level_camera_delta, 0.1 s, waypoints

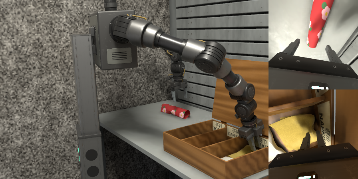R 522 578 1340, 29 94 16, 82 -33 47, 22. L 279 507 2039, 5 100 3, 84 -6 54, 90. Base. Camera 639, -1 21 98, 100 6 0

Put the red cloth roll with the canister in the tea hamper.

R482452494492500513500 L500499500500501500500 B500500500
